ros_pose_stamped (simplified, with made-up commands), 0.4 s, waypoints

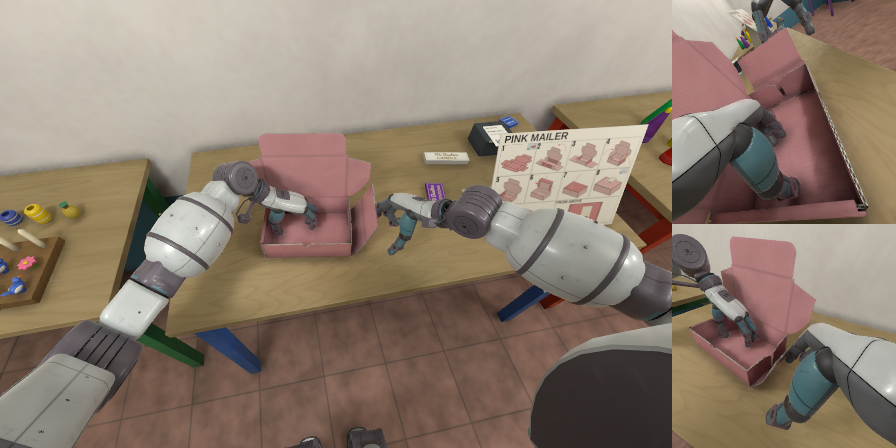R 518 -210 889, -4 43 -90, 98 17 4, 60, tips 21 3 153, 21 112 155, 8 55 93. L 636 30 802, 1 0 -100, -12 99 0, 74, tips 22 -11 153, 30 -110 155, 6 -102 154. Base. Head -9 54. Camera 105 -12 1532, 58 -9 -81, -16 -99 0
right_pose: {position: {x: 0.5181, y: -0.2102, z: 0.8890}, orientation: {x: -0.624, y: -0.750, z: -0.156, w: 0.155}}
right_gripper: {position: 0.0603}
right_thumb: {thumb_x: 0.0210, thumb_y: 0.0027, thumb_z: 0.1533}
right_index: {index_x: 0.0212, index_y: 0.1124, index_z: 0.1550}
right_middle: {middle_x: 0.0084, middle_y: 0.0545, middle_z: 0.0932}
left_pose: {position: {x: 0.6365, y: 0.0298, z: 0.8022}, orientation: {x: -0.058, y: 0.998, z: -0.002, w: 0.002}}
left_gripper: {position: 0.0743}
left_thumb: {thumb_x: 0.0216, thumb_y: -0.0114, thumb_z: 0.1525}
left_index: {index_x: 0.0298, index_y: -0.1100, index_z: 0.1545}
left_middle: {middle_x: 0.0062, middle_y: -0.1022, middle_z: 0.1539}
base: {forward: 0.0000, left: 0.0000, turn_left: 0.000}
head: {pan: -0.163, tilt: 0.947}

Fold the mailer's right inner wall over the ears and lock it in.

right_pose: {position: {x: 0.5300, y: -0.1438, z: 0.9024}, orientation: {x: -0.661, y: -0.737, z: -0.137, w: -0.014}}
right_thumb: {thumb_x: 0.0212, thumb_y: 0.0037, thumb_z: 0.1532}
right_index: {index_x: 0.0212, index_y: 0.1132, index_z: 0.1539}
right_middle: {middle_x: 0.0084, middle_y: 0.0545, middle_z: 0.0931}
left_pose: {position: {x: 0.6351, y: 0.0322, z: 0.7818}, orientation: {x: -0.059, y: 0.998, z: 0.004, w: 0.000}}
left_gripper: {position: 0.0600}
left_thumb: {thumb_x: 0.0215, thumb_y: -0.0159, thumb_z: 0.1529}
left_index: {index_x: 0.0298, index_y: -0.1049, index_z: 0.1550}
left_middle: {middle_x: 0.0061, middle_y: -0.1023, middle_z: 0.1546}
base: {forward: -0.0001, left: 0.0004, turn_left: 0.000}
